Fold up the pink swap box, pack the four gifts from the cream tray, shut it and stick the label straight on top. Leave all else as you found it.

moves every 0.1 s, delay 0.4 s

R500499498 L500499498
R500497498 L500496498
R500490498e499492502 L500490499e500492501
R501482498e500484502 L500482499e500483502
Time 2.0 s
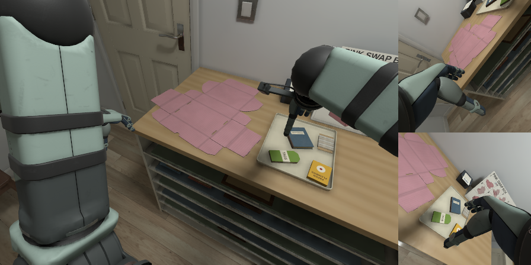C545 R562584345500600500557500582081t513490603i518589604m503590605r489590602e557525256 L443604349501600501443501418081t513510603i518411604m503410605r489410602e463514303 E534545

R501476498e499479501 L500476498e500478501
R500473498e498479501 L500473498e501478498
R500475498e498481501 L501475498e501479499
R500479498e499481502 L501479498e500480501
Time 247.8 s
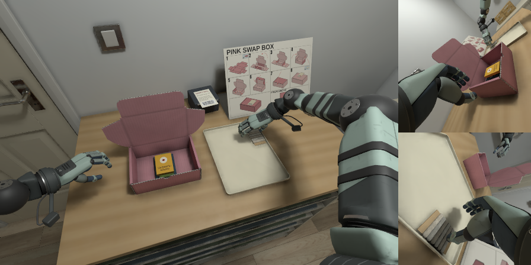C549 R554647379493596526404500473068t513499604i518580605m503579605r489580602e582566315 L432624323532587538444550434029t512481605i518440605m503440605r490440602e376567230 E486549

R488501493
R490501493t502505501
hold
Rt503505501
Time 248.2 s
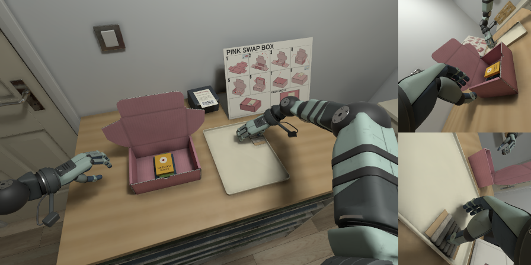C549 R553653379493596527404500473070t512497604i518580605m503579605r489580602e580570316 L432624323532587538444550434029t512481605i518440605m503440605r490440602e376567230 E486549

Rt504506501
hold
Rt504506501
R500499498498501500500t504503502i500503500m500503500r500503500
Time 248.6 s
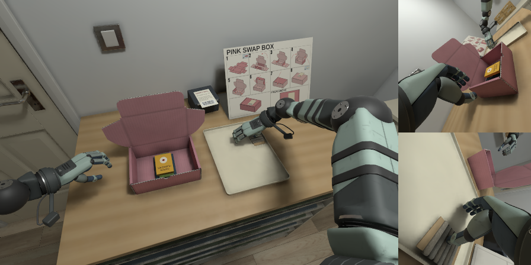C549 R549653377493596527404501473071t511496604i518580605m503579605r489580602e579567316 L432624323532587538444550434029t512481605i518440605m503440605r490440602e376567230 E486549

R501493497494501499500t505499501i500506500m500506500r500506500
R505488499491501499500t504493500i500508500m500510500r500508500
R512484503489504498500t500491498i500506499r500507500
R518485505488508498500t498493498
R519487505490511499500
R517490504492513499500
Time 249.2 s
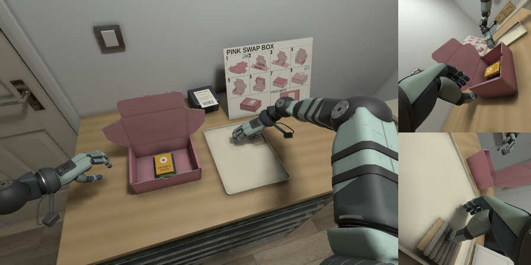C549 R549652376494597523403501474071t514499605i518583605m503582605r489583603e579567316 L432624323532587538444550434029t512481605i518440605m503440605r490440602e376567230 E486549

R512491503493514499500t499499500
R508493501495517499500
R504496500498525499500
R501498499500532500500
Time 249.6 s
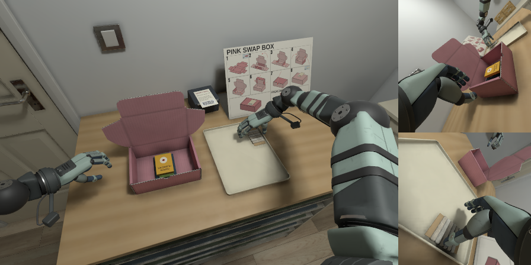C549 R556646378498600507401499484081t514490603i518589604m503590605r489590603e580570316 L432624323532587538444550434029t512481605i518440605m503440605r490440602e376567230 E486549

R500498498500534500500e513473487
R500499498500534500500
R500499499501534500500
R500499499501533499500
